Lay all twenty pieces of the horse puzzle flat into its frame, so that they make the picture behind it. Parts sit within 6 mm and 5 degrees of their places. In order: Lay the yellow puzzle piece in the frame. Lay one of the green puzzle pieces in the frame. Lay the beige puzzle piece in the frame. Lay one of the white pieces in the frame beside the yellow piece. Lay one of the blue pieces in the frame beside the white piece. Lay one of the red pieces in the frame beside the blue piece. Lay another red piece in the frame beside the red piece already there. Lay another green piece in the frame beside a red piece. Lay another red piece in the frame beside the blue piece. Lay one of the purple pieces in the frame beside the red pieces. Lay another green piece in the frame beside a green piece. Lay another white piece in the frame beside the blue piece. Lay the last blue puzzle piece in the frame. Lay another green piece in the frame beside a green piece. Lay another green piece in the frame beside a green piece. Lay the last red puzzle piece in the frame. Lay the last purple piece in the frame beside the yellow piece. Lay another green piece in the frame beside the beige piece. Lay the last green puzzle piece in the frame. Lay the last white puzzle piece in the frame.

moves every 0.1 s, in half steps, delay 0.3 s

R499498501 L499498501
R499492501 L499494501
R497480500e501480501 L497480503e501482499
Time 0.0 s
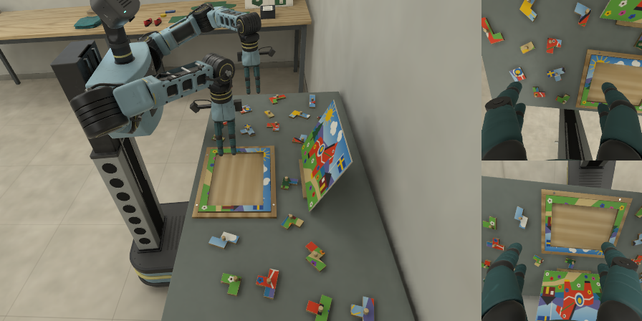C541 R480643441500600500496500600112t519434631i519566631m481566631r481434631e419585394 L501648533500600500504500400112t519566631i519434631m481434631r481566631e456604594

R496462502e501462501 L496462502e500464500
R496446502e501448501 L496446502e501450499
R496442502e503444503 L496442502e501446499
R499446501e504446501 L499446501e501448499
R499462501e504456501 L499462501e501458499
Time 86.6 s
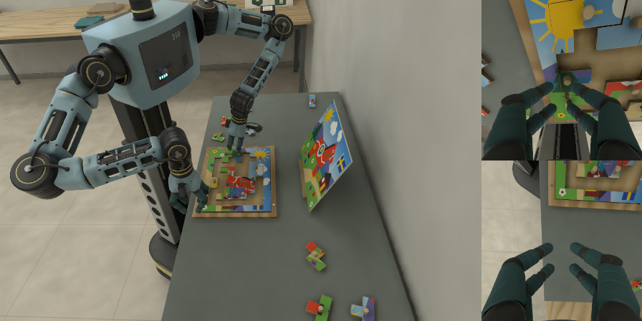C541 R453669399500600500600500500024t518480631i519520631m481519631r481481631e379615379 L481698500481598507479503402024t519520630i519480631m481484630r481517630e527606551

L537502666491598492500m500499500r500501500e385440658
L532502666493598493500e373424639
L523500666491598495500e369410613
L516500665493598496500
L509500664491598497500
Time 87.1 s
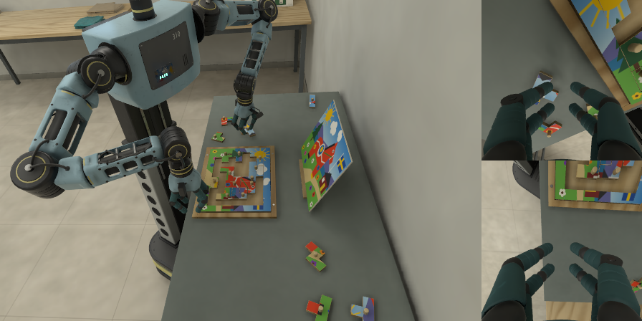C541 R453669399500600500600500500024t518480631i519520631m481519631r481481631e379615379 L491697533493599510421501438024t519520631i519480631m481481631r481519631e506594590

L502500657491596497500
L496500643492590500500
L490500626493582502500
L489504603496568502500
L489510581496554502500
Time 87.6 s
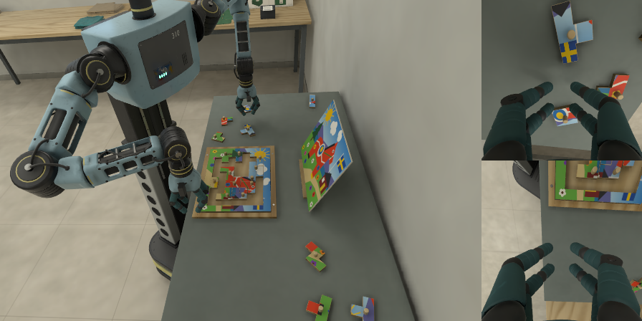C541 R453669399500600500600500500024t518480631i519520631m481519631r481481631e379615380 L494697564500600505400500497024t519520631i519480631m481480631r481520631e487578601

L488516555496538502500
L491518536499524501500
L493514519500512500500
L496508507500506500500
hold
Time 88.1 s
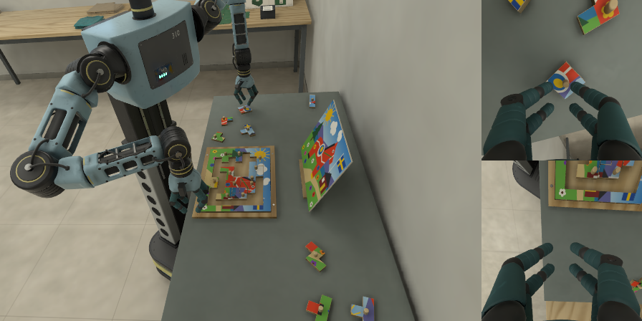C541 R453669399500600500600500500024t518480631i519520631m481519631r481481631e379615380 L492699585500600500410500544024t519520631i519480631m481480631r481520631e486569600

hold
hold
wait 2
L499500499
hold
hold
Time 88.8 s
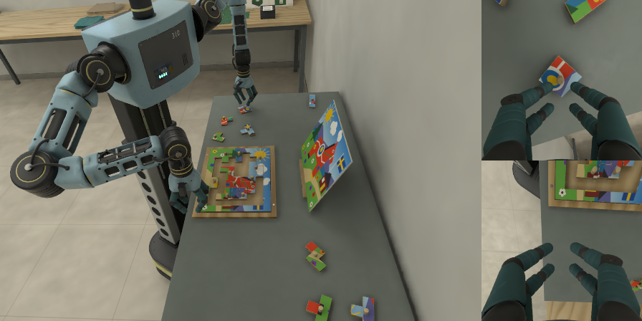C541 R453669399500600500600500500024t518480631i519520631m481519631r481481631e379615380 L492701587500600500413500549024t519520631i519480631m481480631r481520631e487571600

hold
L501500496
L501502493
L500508494
L498514496
L499518499
L499518499
L500516500
L497512500
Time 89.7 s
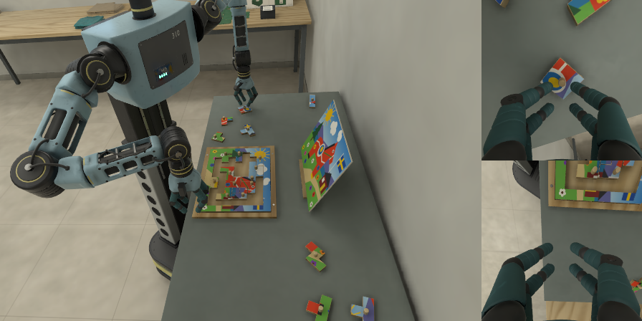C541 R453669399500600500600500500024t518480631i519520631m481519631r481481631e379615380 L492702586500600500413500549024t519520631i519480631m481480631r481520631e487572600

hold
hold
hold
Lt500494500i500505500m500504500r500495500
hold
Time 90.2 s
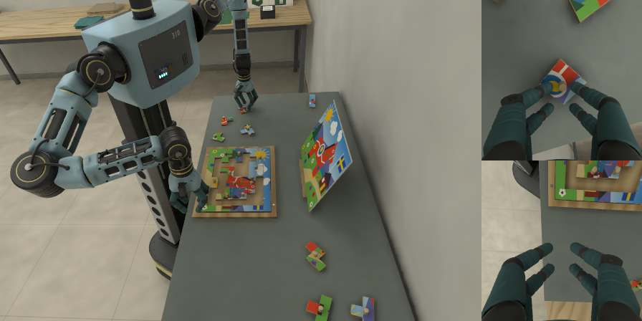C541 R453669399500600500600500500024t518480631i519520631m481519631r481481631e379615380 L492705586500600500413500549024t519520631i519480631m481480631r481520631e488575600

Lt500494499i500505500m500504500
L499498501t500494499i500505500m500504500r500495500
Lt500495500i500505500m500504500r500495500
Li500505500m500504500
L500500500t500501500i500500499m500504500r500496500
Lt500497499i500506498m500503499r500496499
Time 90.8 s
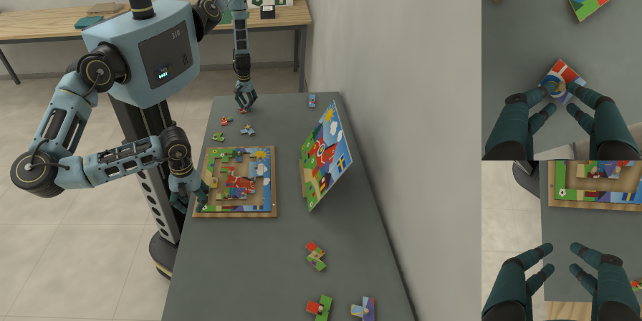C541 R453669399500600500600500500024t518480631i519520631m481519631r481481631e379615380 L492705586500600500413500549010t519512631i519486631m481485631r481514631e488575600

Lt500492496i500512495m500509496r500491496
Lt500487494i500518492m500514493r500486492
L499496501i500518492m500513493r500487493
L497484500i500518492m500511495
L499468499500496500500e484470499
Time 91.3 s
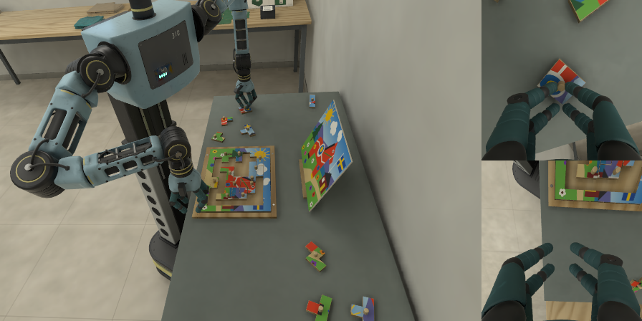C541 R453669399500600500600500500024t518480631i519520631m481519631r481481631e379615380 L492705586500600500413500549007t519511631i519487631m481491630r481508630e488575600

L504450487500484500500e477456498
L508438474500468500500e474448495
L516448452500440500500
L524466429500414500500
L525484410500394500500
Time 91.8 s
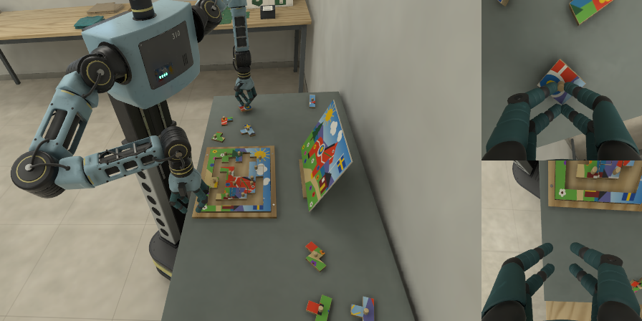C541 R453669399500600500600500500024t518480631i519520631m481519631r481481631e379615379 L492701586500600500411500546006t519510630i519487631m481494628r481505628e486571600

L525494399500386500500
L520498392499384499500
L517498386499384499500
L513498382499382499500
L513498379499382499500
